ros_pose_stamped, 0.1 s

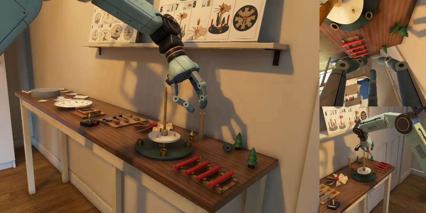R 542 -200 163, 3 -55 -83, 67 -61 43, 29, tips 0 -23 147, 20 12 147, -19 11 147. Base. Camera -22 -582 305, 71 67 -22, 69 -72 4
pose: {position: {x: 0.5415, y: -0.2002, z: 0.1629}, orientation: {x: 0.893, y: 0.345, z: -0.090, w: 0.274}}
gripper: {position: 0.0294}
thumb: {thumb_x: 0.0000, thumb_y: -0.0226, thumb_z: 0.1466}
index: {index_x: 0.0199, index_y: 0.0116, index_z: 0.1471}
middle: {middle_x: -0.0194, middle_y: 0.0114, middle_z: 0.1465}
base: {forward: 0.0000, left: 0.0000, turn_left: 0.000}

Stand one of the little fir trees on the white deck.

pose: {position: {x: 0.5721, y: -0.2290, z: 0.1371}, orientation: {x: 0.885, y: 0.385, z: 0.007, w: 0.261}}
gripper: {position: 0.0290}
thumb: {thumb_x: 0.0000, thumb_y: -0.0228, thumb_z: 0.1463}
index: {index_x: 0.0197, index_y: 0.0116, index_z: 0.1472}
middle: {middle_x: -0.0189, middle_y: 0.0110, middle_z: 0.1465}
base: {forward: -0.0001, left: 0.0001, turn_left: 0.000}
